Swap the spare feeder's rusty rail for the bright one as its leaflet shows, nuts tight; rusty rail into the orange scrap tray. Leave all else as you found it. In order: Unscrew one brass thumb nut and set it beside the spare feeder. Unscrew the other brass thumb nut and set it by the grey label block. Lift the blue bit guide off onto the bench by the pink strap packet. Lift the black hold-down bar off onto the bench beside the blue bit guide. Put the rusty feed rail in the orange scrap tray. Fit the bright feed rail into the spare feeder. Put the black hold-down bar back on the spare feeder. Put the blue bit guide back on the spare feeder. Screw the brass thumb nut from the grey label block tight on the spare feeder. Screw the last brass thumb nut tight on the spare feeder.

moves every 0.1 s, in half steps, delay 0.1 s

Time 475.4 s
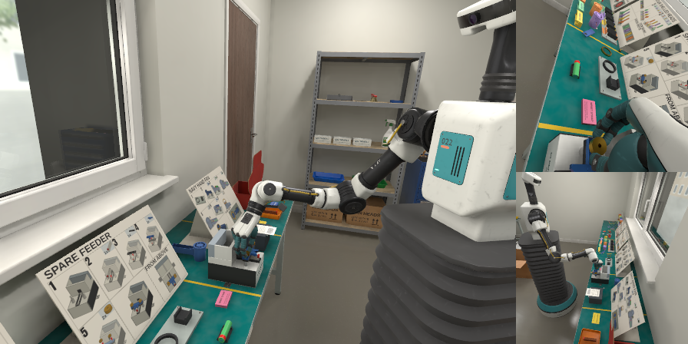C516 R498637471501600500432501427016t514532624i524563625m506563625r490542557l479541552e592589488

R501496494502602501500
R500496496502602501500
R499496497502606501500
R498498499503610499500
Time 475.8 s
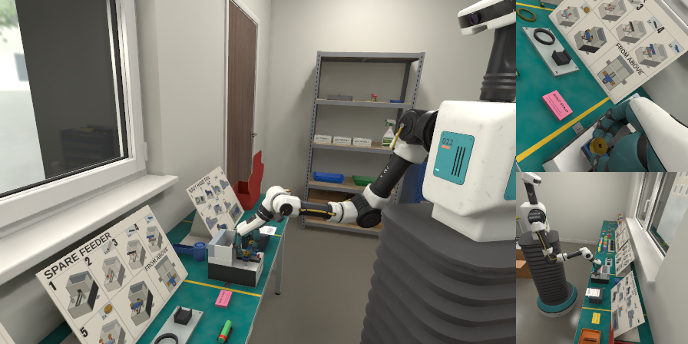C516 R499637471500600499400500491016t512532624i524563625m507564626r490542556l478542551e602597476

R497498498501610498500
R498496496501612498500
R499496497501610498500
R499496497502610497500
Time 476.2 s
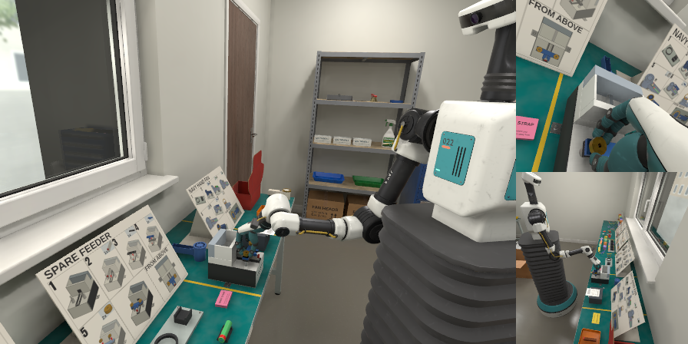C516 R499637471499600499425500566016t514532624i524564625m506563625r490542556l478542551e598599456

R498496499502610497500
R498496499502610497500
R498496499501610498500
R498496499501610498500
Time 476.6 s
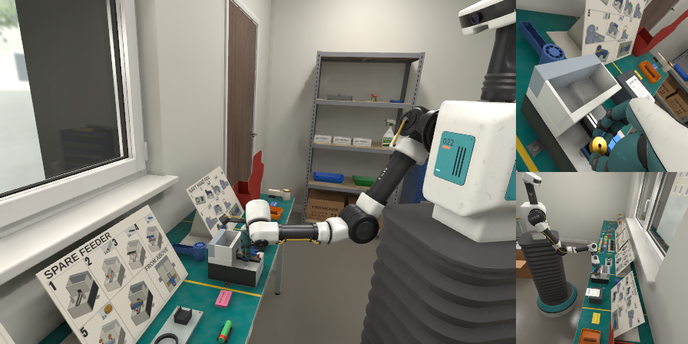C516 R498637471499600499495501600016t514532624i524563625m506563625r490542556l478542551e581592446

R500494500501602498500
R501494498502592497500
R500494500501582498500
R501494498499558497500t505524491r500501499
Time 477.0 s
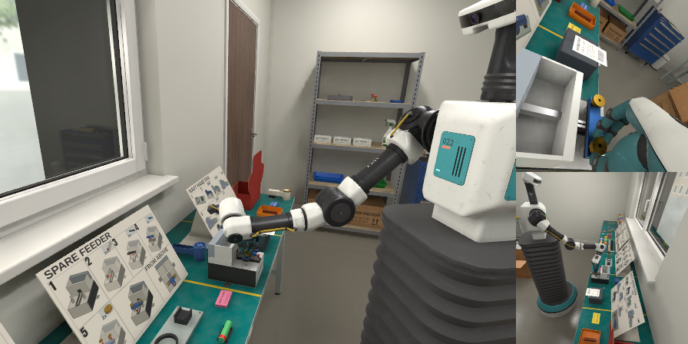C516 R498637471499600500564500576016t514532624i524563625m506563625r490542556l478542551e561577445

R503494499498528499500
R503494499
hold
Rt504523492i498489497
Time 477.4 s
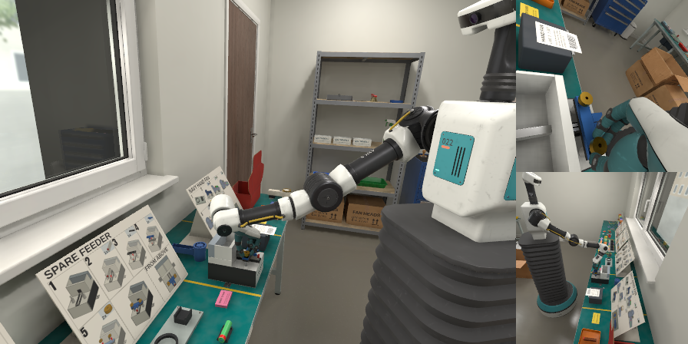C516 R498637471499600500582501557016t514532624i524563625m506563625r490543556l478542551e554568446

Rt502511497i499495499m500494498
R503494499500496500500t500499500i500500499m500501500
R503496499500484500500t500498500i500502500m500502500
R503496499500468500500t500496500i500504500m500504500
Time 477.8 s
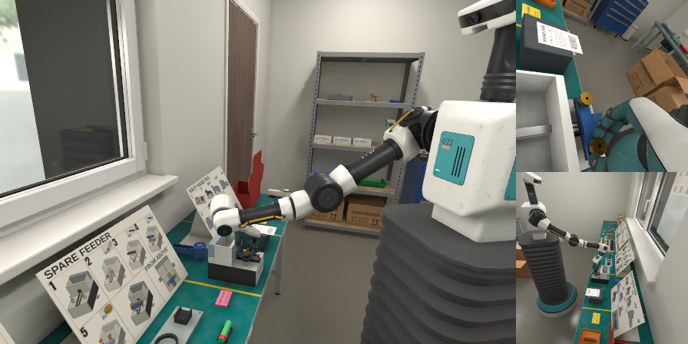C516 R498637471500600500582500558018t515531624i524564625m506564625r490543556l478542551e554569446

R504496498500442500500t500492500i500508501m500507500r500499502l500499502
R504496498502414501500i500505500m500507500r500499504l501498503
R505498496502398501500m500503500r500497505l501497504
R505498496502392501500r500499506l500499505
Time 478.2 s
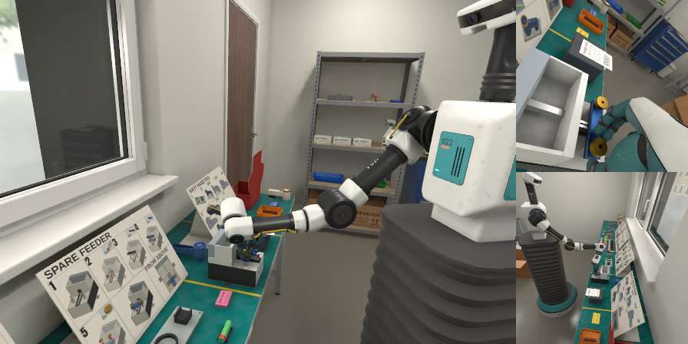C516 R498637471500600500543501590034t514523624i524571625m506572625r490541559l479540554e565581445

R504496498501390498500t501500500r500500504
R503492499501390498500r500501503l500501503
R503488499502390501500r500500502l501500502
R504488498501390503500r500500502
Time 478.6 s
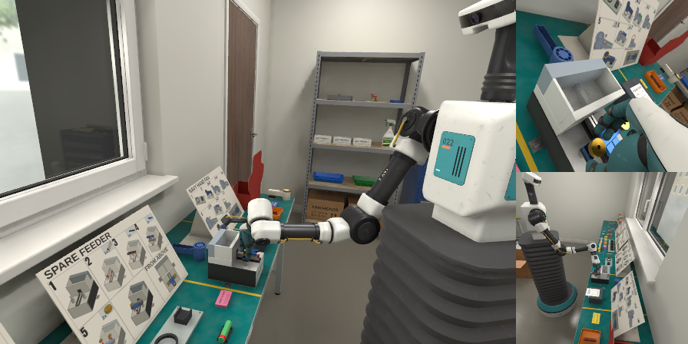C516 R498636471501600500474501597034t515522624i524571625m506571625r490541564l478540558e585594447

R503488499499390502500
R503492499499390502500r500500501
R501496498499390502500
R501498498498392499500
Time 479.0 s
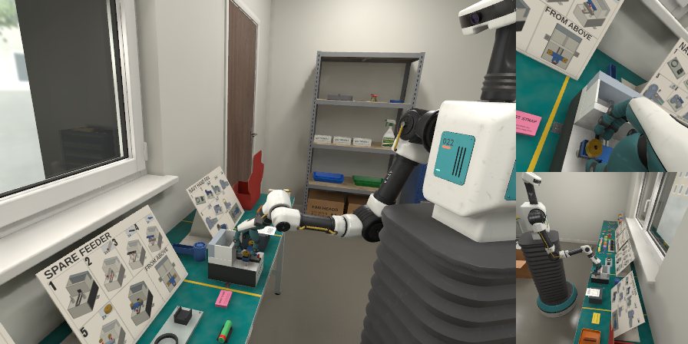C516 R499635471500600501408500539034t515523624i524571625m506571625r490541566l479539559e599599460

R499498497498394499500
R498498499498396499500m501504501
R497498498497400501500
R498500499497402498500
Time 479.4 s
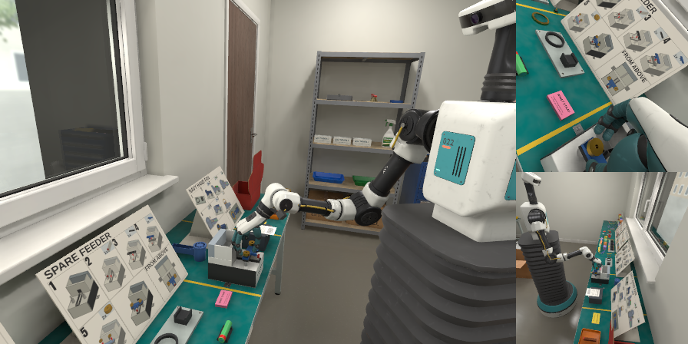C516 R499635471500600502407501463034t515523624i524571625m506571625r490541566l479539559e601595480

R500502500497404498500m500499500
R500502500497404498500m500499500
R498504499498402499500
R499502497498400499500
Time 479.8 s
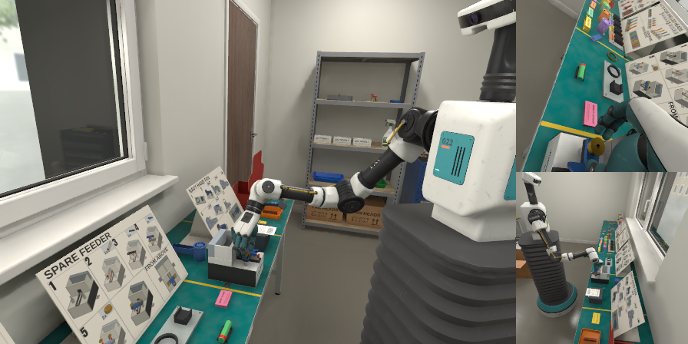C516 R498636472500600501454501411034t515523624i524571625m507571626r490541566l479539559e588587488

R499500497498402499500
R500498496499412497500
R502496497499428497500
R505494496499442497500
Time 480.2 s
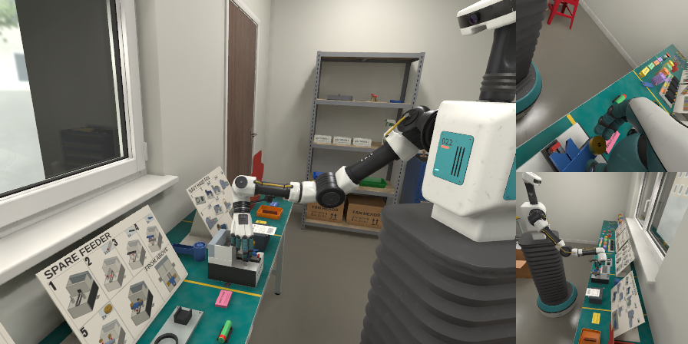C516 R498637471499600500519501402034t515523624i524571625m507571626r490541566l479539559e568578478

R504494498501448498500
R504494498501454498500
R505494496501472498500
hold
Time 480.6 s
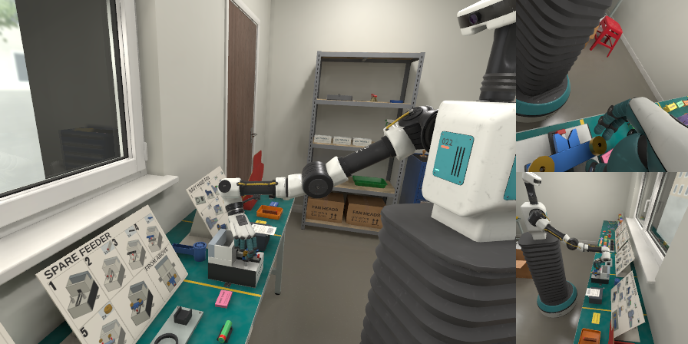C516 R498637471500600500552500415034t515523624i524571625m507571626r490541566l479539559e554566469

hold
Rt500501500m500498500
Rt500512500i500489500m500487500
hold
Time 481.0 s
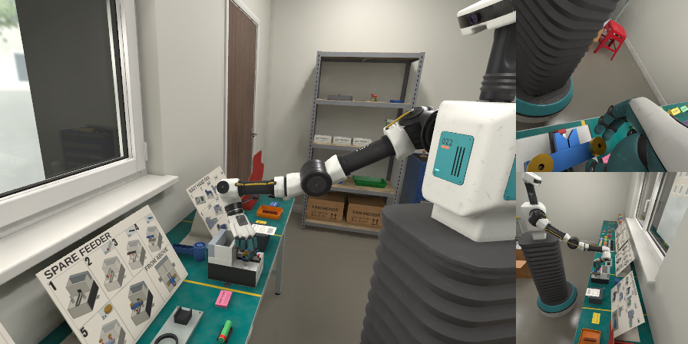C516 R498637471500600500554500416032t515523624i524571625m507570626r490541566l479539559e552564467

Rt500507500i500490500m500494499
Rt500504498i499498499m499496497
Rt501514495i498495498m499492496r500500498l500500498
Rt502519493i498493497m499490496r500500497
R503494499499512502500r500500497l501500497
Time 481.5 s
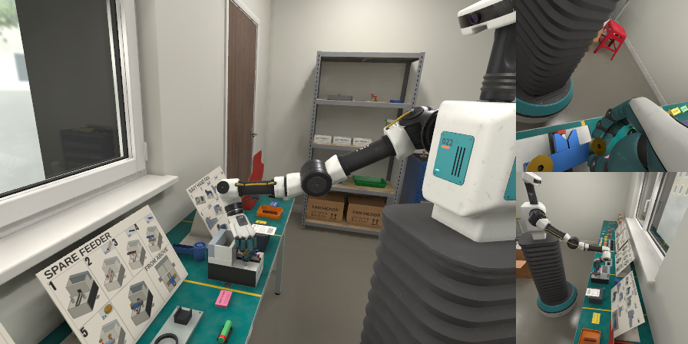C516 R498637471500600500554500416018t515530624i524564625m506563625r490541565l479539559e552564467

R503494499499534502500t501517495i499491497r500500497
R503494499500548500500r500500497l501501498
R504496500502564501500r500500497l500500498
R503496499502578501500t501519494i498490497m500489496r500500497l500500498
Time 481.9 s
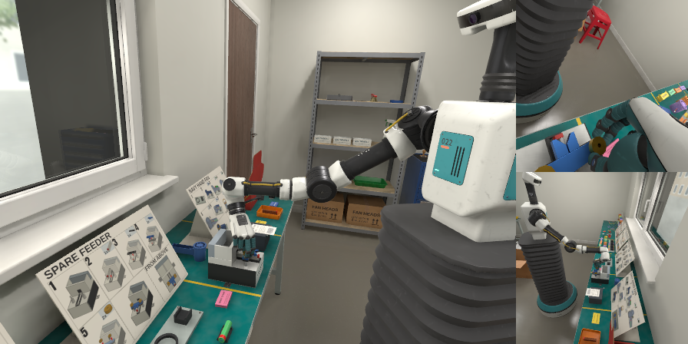C516 R498637471500600500535500406017t515531624i524564625m506562625r490541561l479540556e560572473

R504496498499586502500l500500498
R504496498499594502500t502521493i498489497m500488495r500501497l500501498
R504496498499602502500t503524491i498488496m500487494l500501498
R503496499499602502500i498489496
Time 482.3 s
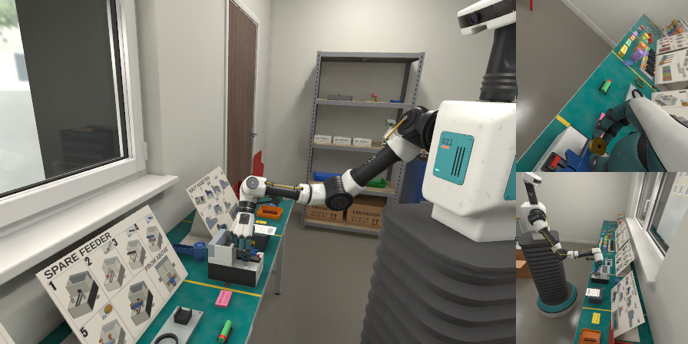C516 R498637471500600501474501403017t514531624i524563625m506563626r490541558l479540553e580584485

R504496498499602502500r499501499l500501499
R503496495500600500500l500501499
R503496495502600501500
R502496497502602501500
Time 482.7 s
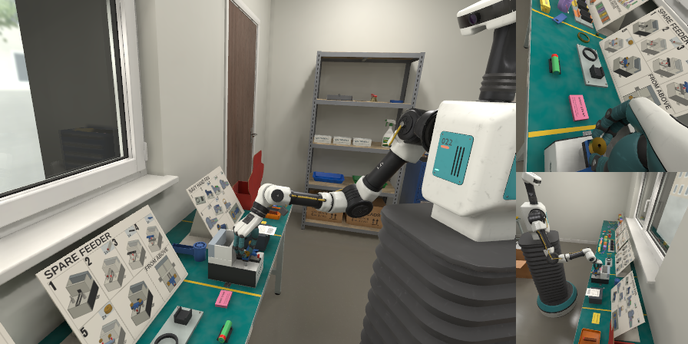C516 R498637471500600500421500439016t514531624i525563625m506562626r490542557l478541552e597591486

R502496497502602501500
R499496497502606501500
R499498497501610498500t506523491r500501499
R499498497502610497500i497488496m499485493
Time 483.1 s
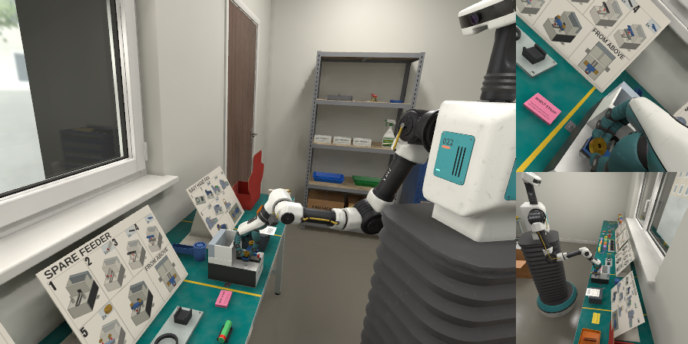C516 R499637471499600499402499519016t514532624i524563625m507563626r490542556l478542551e603599469

R499496497502612497500
R500496496501610498500
R499496495501610498500
R498496496501610498500
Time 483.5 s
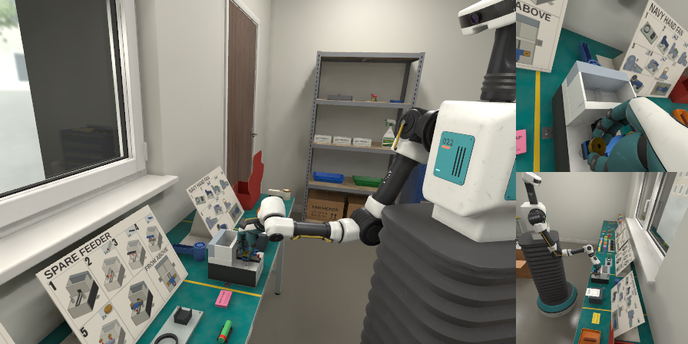C516 R498637471499600499445501584017t516531624i523563625m507562625r490543556l478542551e593598451

R498496496501610498500
R498496496501610498500t502525491m499488495
R498496496502610497500
R499496497499600497500
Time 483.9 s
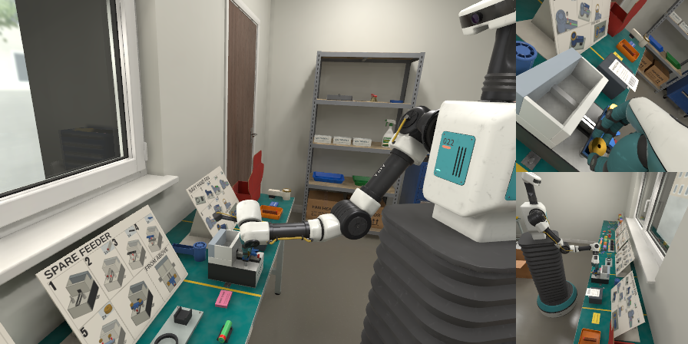C516 R498637471499600499513501599017t516531624i523563625m507562625r490543556l478542551e574588445

R499496497499586497500
R499496497499576497500
R501494498498546499500
R501494498500518500500
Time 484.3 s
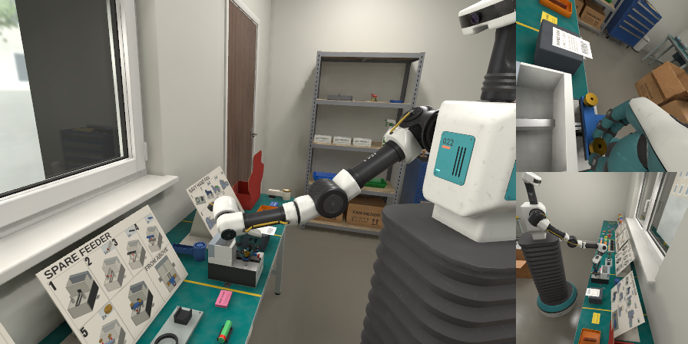C516 R498637471500600500578500563016t515531624i523563625m506562626r490543556l478542551e555570445

hold
hold
R501494498498496499500t503518494i499491497m500490496
R501494498498492499500t501506498i500497499m500496499
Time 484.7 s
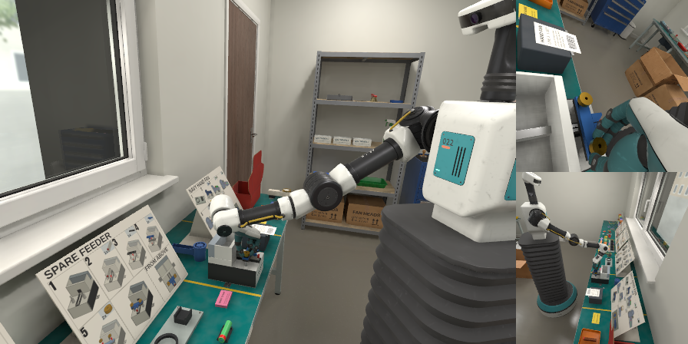C516 R498637471500600501583500556016t515532624i523563625m506563626r490543556l478542551e553568446

R501494498500476500500t500499500i500501500m500501500
R501496498500456500500t499497500i499503500m500503500
R501496498500430500500t500495500i499505500m500505500
R504496498500410500500t500492500i500508500m500508499r500498504l500498504
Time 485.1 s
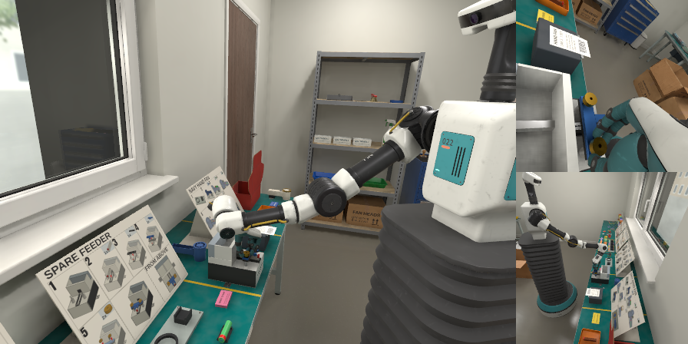C516 R498637471500600500576500566020t515530624i524565625m506564626r490543556l478542551e558574445

R504496498502398501500i500505500m500507498r500499504l500499503
R503496499502392501500t500497500i501504500r500499507l501498505
R500494500503390499500i501500500m501502499r500499505l501500503
R503492499503386499500m501498500r500499505l500500503
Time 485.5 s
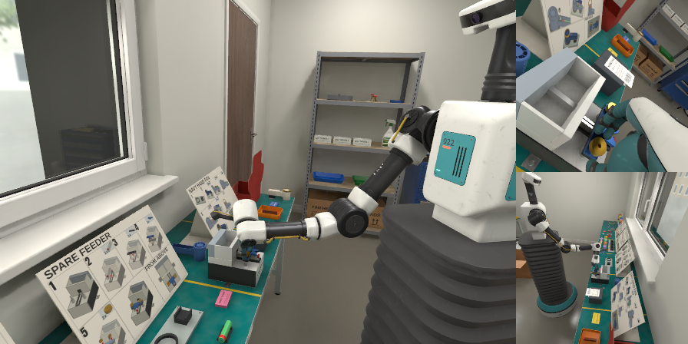C516 R498637471499600499510501600036t515522624i523572625m506574625r490541561l478540555e576589445

R504488498502388501500i500499500r500500502l500500502
R505486499500388500500m500498501r500500502
R505488499500388500500l500500501
R503494499500388500500l501500501
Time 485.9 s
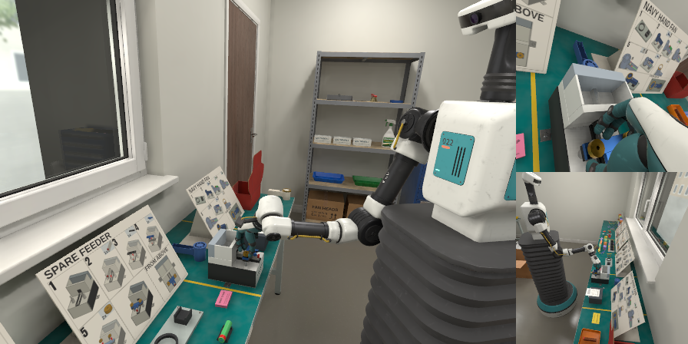C516 R498635471500600500434500575034t515522624i524571625m507572625r490540565l478540558e594598453

R501498498500390500500
R501498498500392500500
R498500499498396499500
R498500499498398499500m500504500
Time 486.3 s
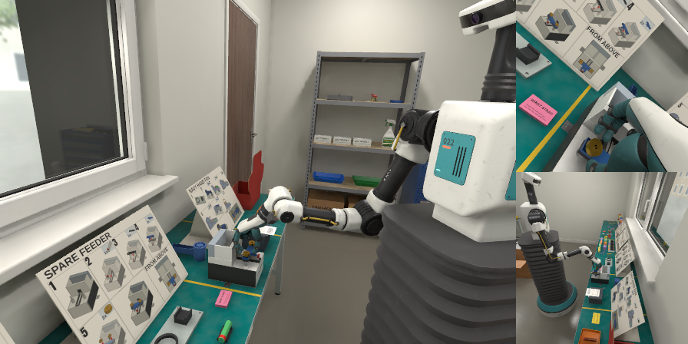C516 R499635471500600501401500514033t515522624i524571625m506569625r490540566l479540559e602598472

R498500499498400499500
R498502499498402499500m500502500
R500502500497404498500m500499500
R500504500497402498500
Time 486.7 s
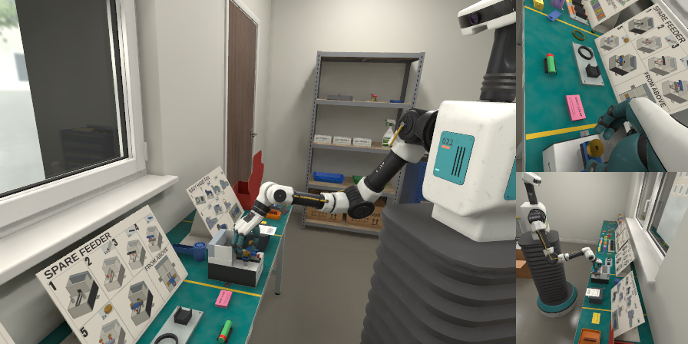C516 R498635471500600502423501436035t515522624i524571625m506573625r490540566l479540559e595590487

R499504502498400499500
R500504500498400499500
R501500498499404497500
R500498496499416497500
